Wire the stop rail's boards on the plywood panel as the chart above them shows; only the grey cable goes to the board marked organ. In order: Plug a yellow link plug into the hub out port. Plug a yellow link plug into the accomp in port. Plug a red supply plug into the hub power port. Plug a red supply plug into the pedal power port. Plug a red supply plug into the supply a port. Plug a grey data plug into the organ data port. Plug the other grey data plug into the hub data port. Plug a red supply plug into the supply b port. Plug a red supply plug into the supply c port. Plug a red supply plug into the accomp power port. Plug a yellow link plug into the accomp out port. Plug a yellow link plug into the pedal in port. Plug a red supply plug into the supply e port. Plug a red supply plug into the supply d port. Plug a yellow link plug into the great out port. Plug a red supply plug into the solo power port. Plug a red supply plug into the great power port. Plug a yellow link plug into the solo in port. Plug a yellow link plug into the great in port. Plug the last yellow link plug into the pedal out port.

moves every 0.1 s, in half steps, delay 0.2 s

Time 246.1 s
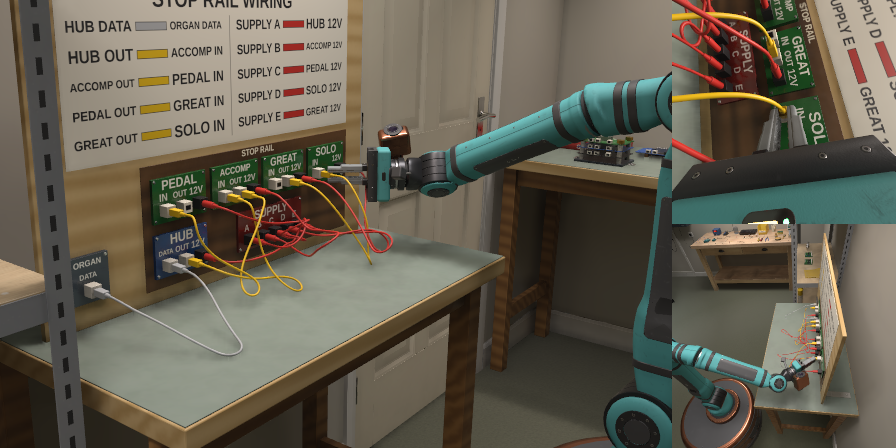C515 R498582659400501497499400500011

R506498496
hold
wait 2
R506498498500500500513
hold
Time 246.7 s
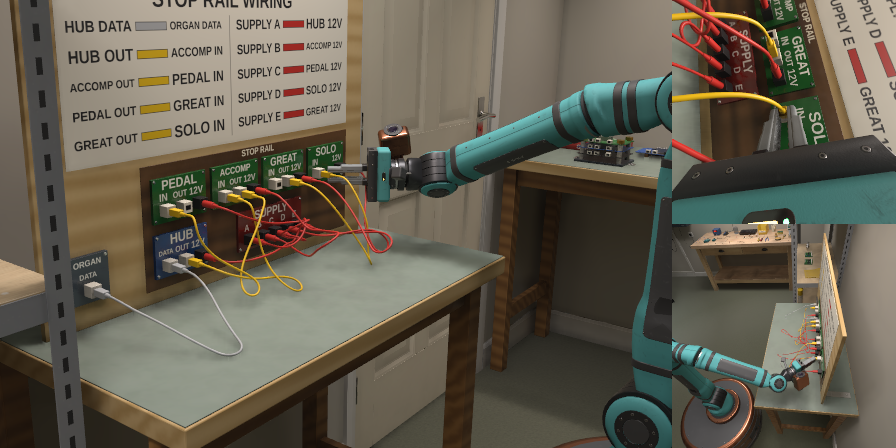C515 R498582659400500497500400500011

hold
hold
R510498498
R526498499
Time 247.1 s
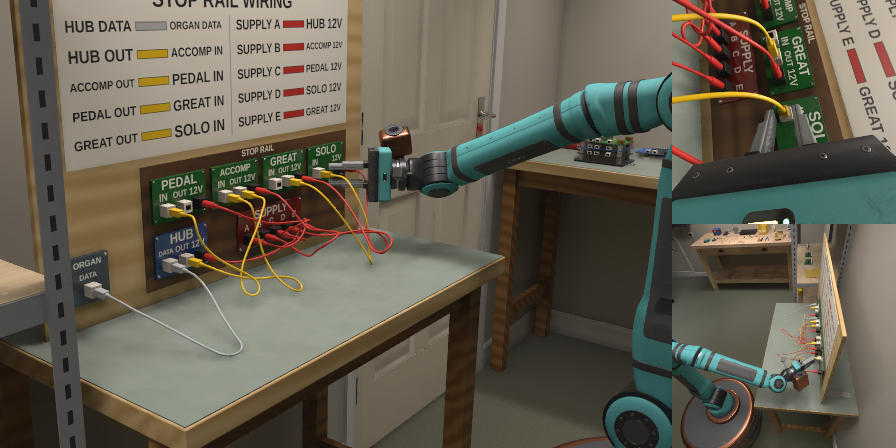C515 R498582659400501497499400500024

R548496493
R572496484
R585496470
R585496458
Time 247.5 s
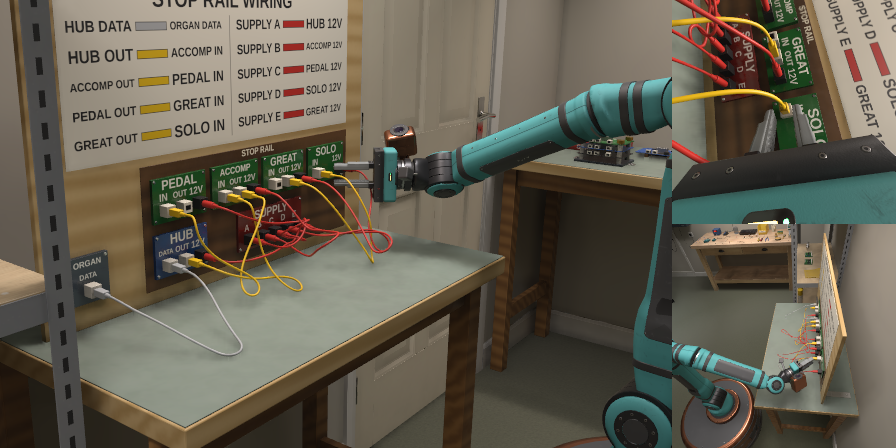C515 R502582658400501497499400500024

R571498456
R555498461
R537498473
R522498485
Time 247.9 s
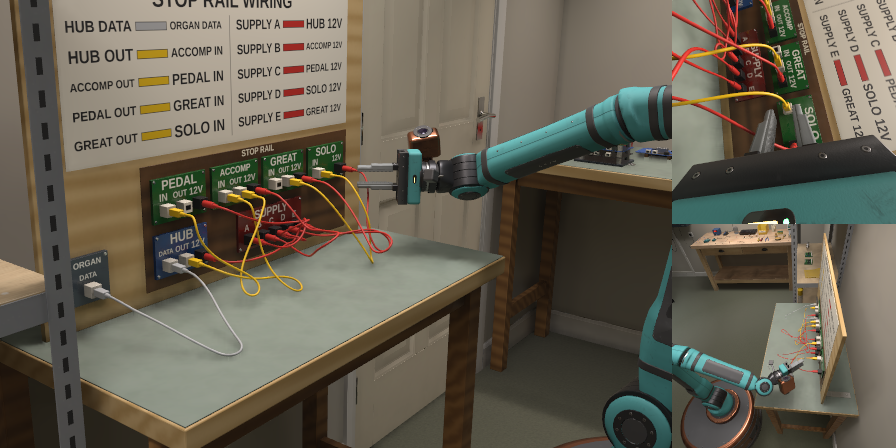C515 R514582653400500497500400500024

hold
hold
hold
R502498498 E499500
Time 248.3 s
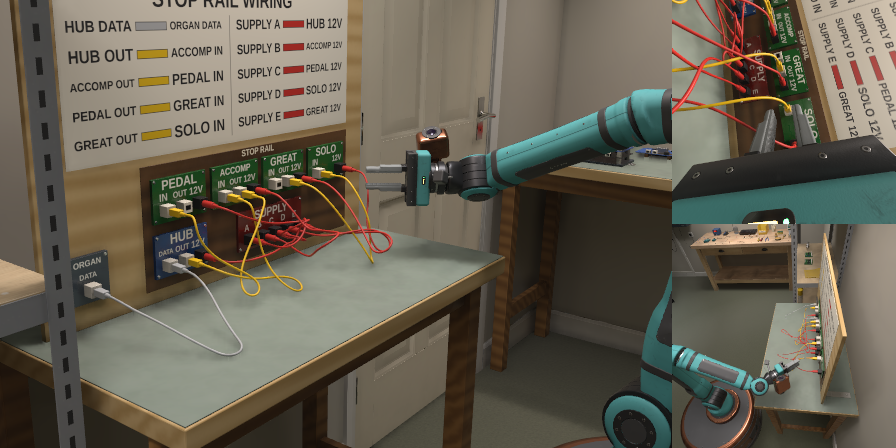C515 R518582650400501497499400500024

E486500
E461500
E429500
E397500
E370500
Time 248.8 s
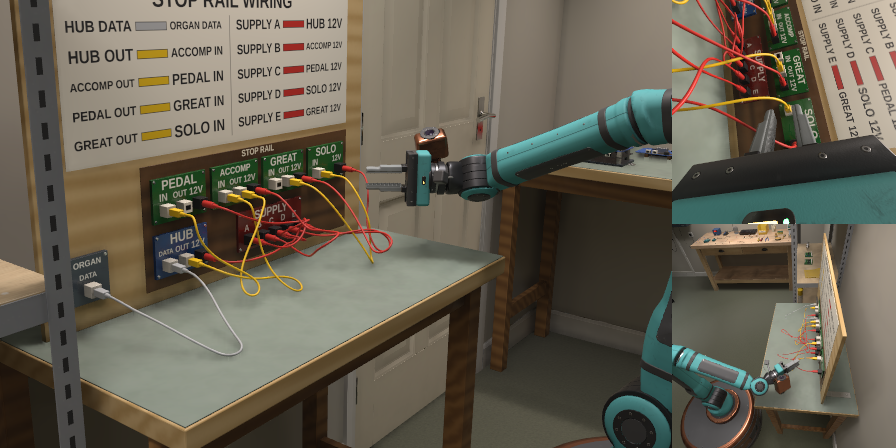C515 R518582650400501497499400500024

E351500
E342500
E342500
E353500
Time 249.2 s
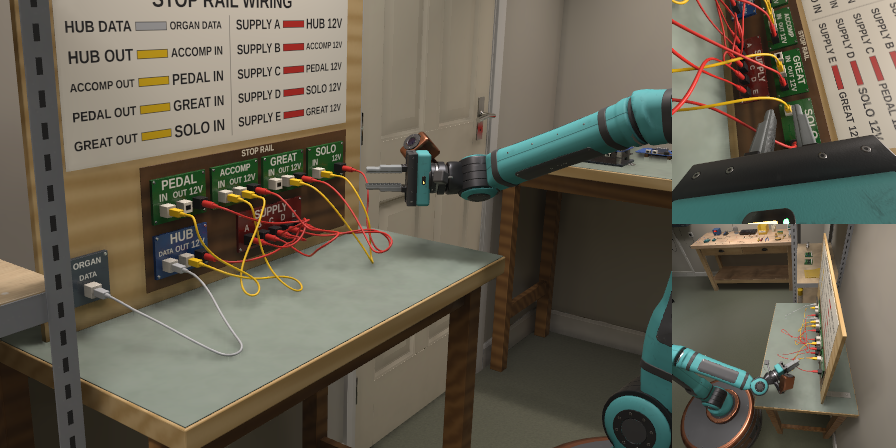C515 R518582650400501497499400500024

E374500
E403500
E438500
hold
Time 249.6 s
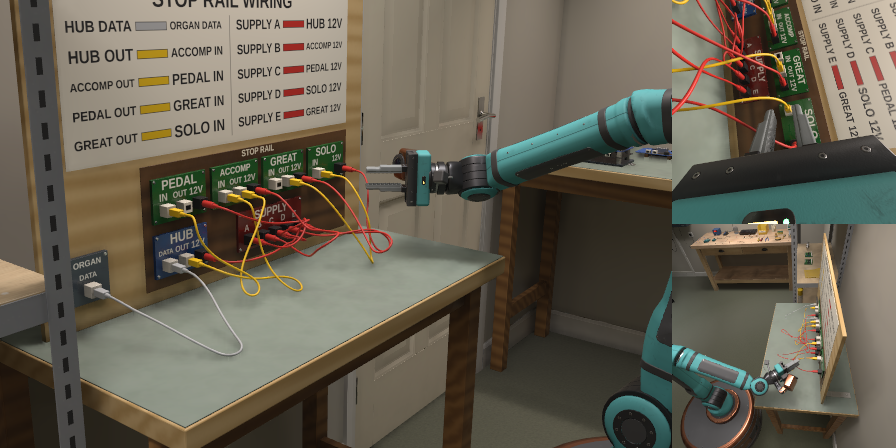C515 R518582650400501497499400500024

hold
hold
hold
hold
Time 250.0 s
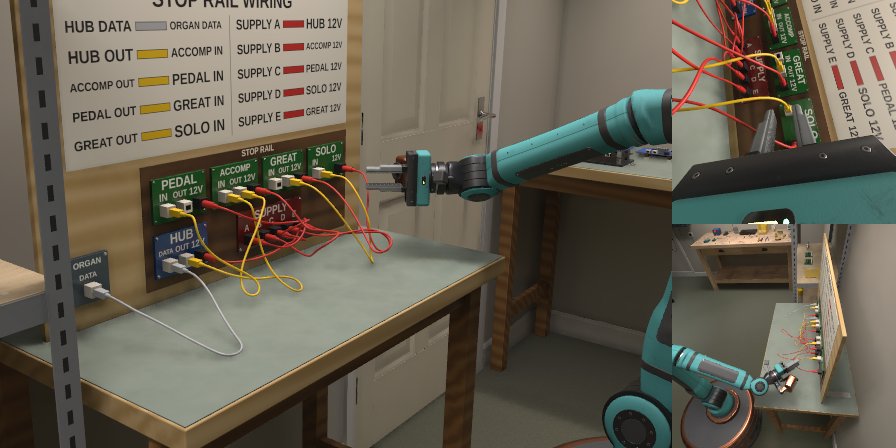C515 R518582650400501497499400500024

hold
R518488487500500500504
R533476477
R551452465504500500500
R560434463509500496500
R549440470521500492500
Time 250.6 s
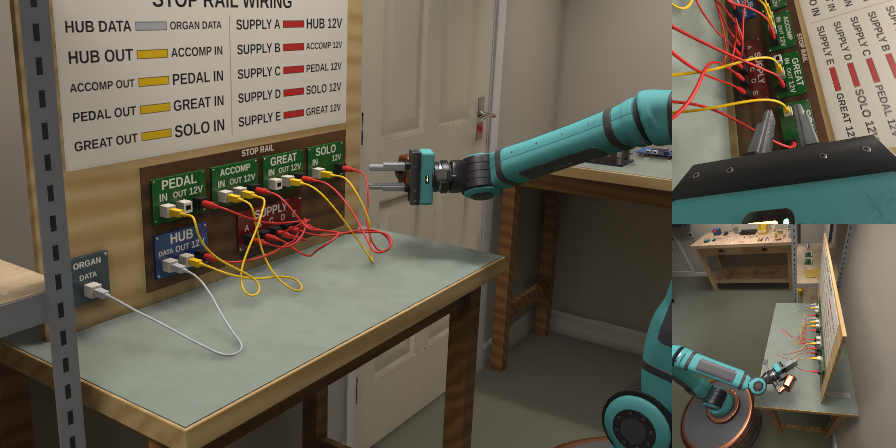C515 R520580648400501497499400500028

R534456479531498484500
R521474488539498480500
R515482495543498478500
R513486495545496479500
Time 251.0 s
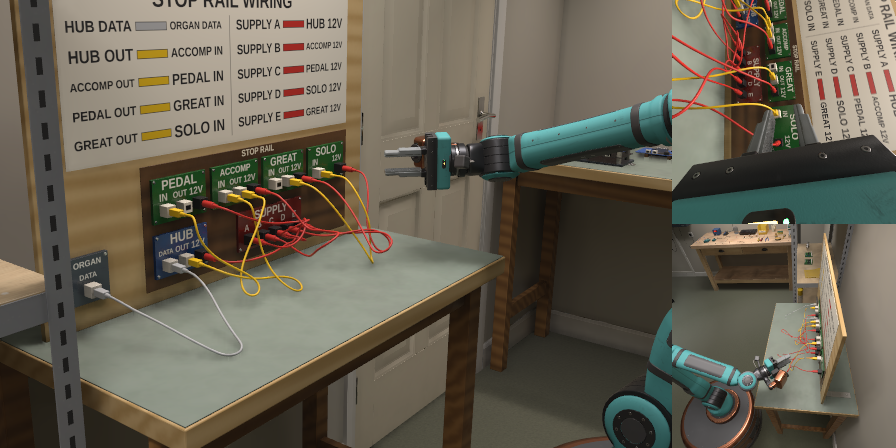C515 R527572644400506497494401489028

R512488496547496478500
R510488497546496477500
R510488497547496477500
R511486499547494478500
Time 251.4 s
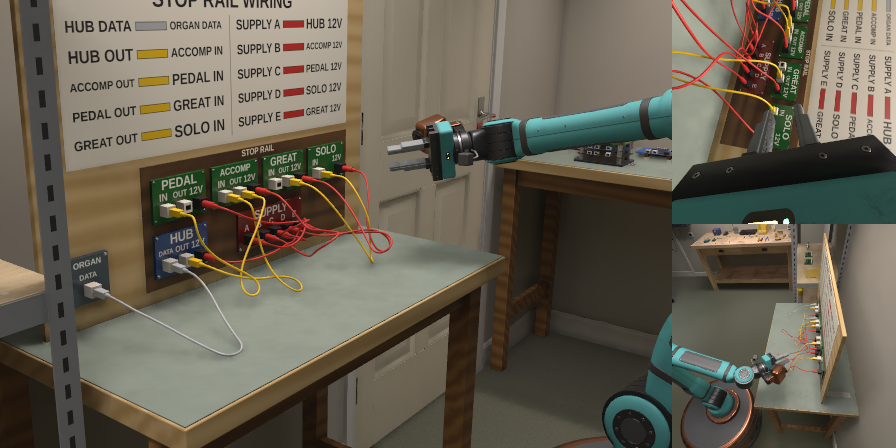C515 R529570643402518498484408466028

R511488499546494476500
R511488499546494476500
R511486499544492475500
R512486501544492476500
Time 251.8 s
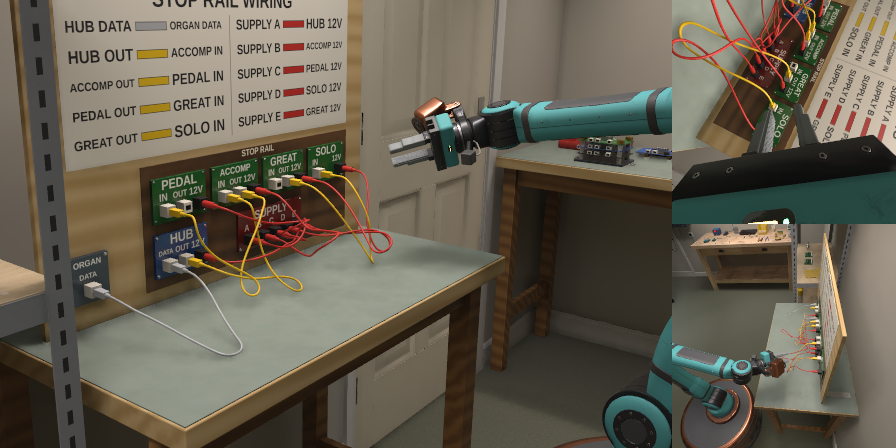C515 R530569643405530502474422444028

R512486501543492474500
R513488501543492474500
R513486501543490474500
R513486501543490475500
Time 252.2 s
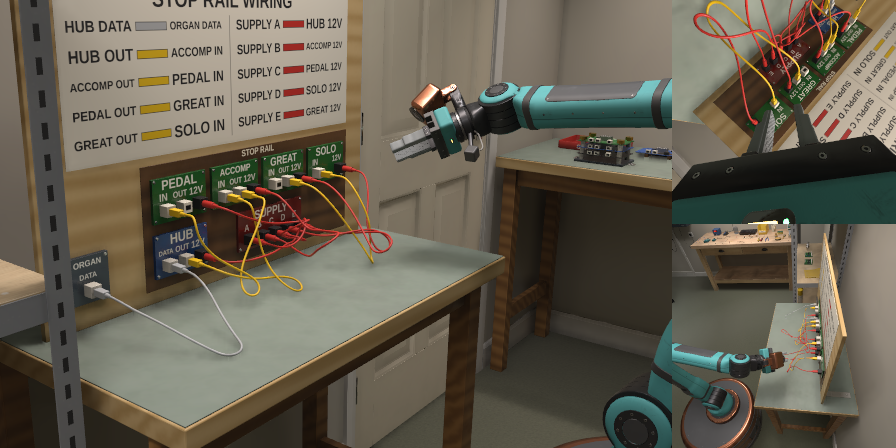C515 R531567643409542506468441426028

R512486502543490473500
R512486502542490472500
R512486502543490472500
R513484501542490470500
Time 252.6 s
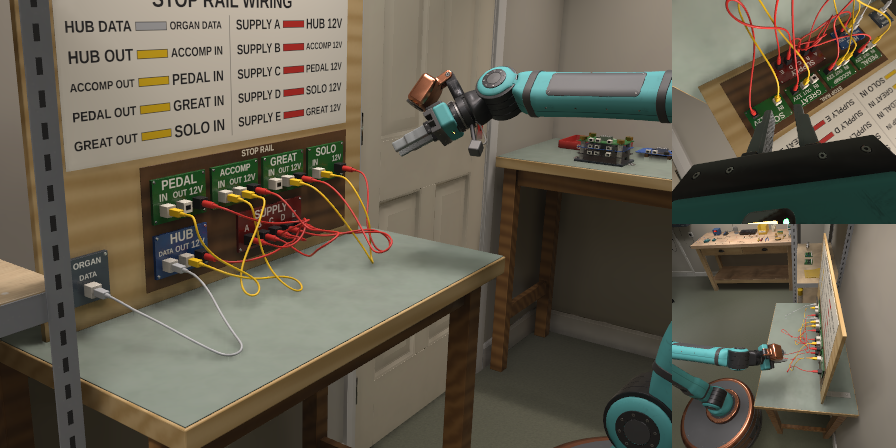C515 R533566643416552513465465413028

R513482501540488472500
R516472496534482477500
R519460493524474483500
R521452489514468491500
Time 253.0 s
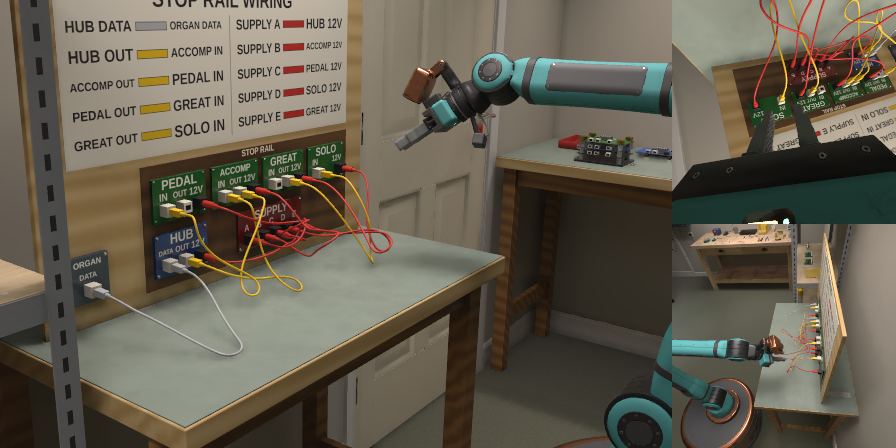C515 R535564644423561520467490406028

R521448487507466496500
R518454489503470497500
R514462491500476500500
R509474494500486500500
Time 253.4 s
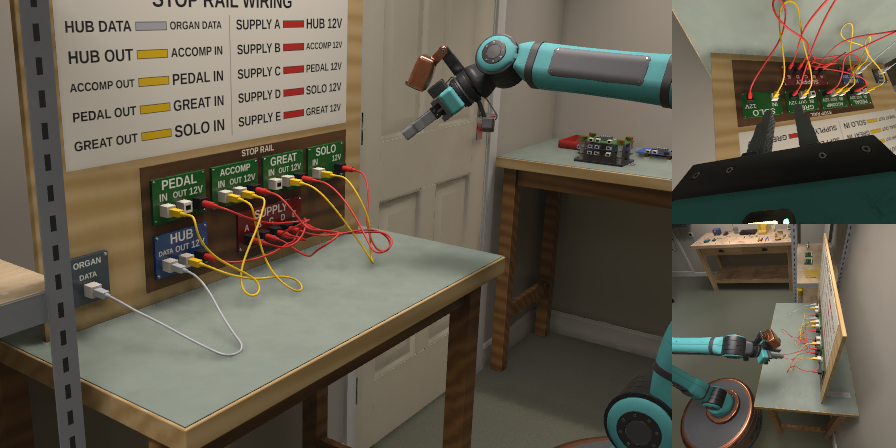C515 R537557642424564514482500402028

hold
hold
hold
hold
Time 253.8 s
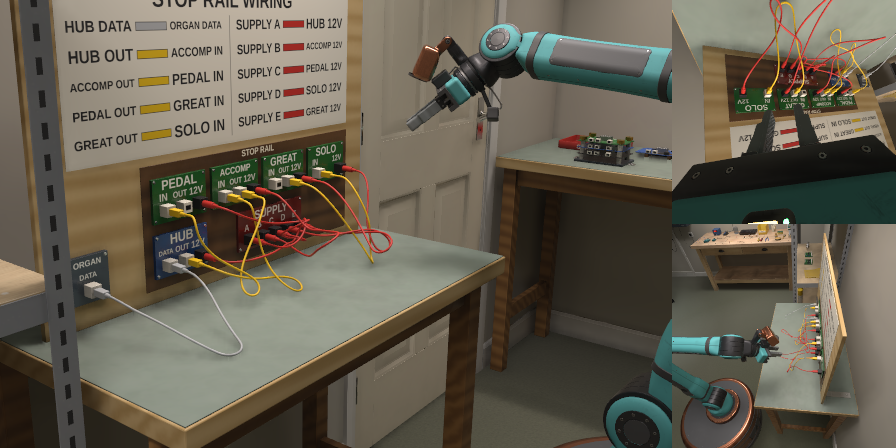C515 R539553641424564508490500400028

hold
hold
R504498500
R504500502
hold
hold
R502498500
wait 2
B499498502
B495491507
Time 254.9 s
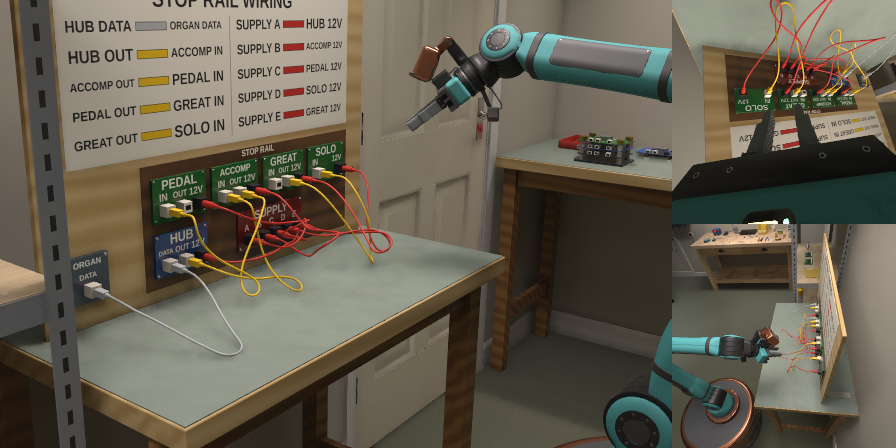C515 R539553641424564508490500400028

B489480515
B482468524
B477459531
B474451537
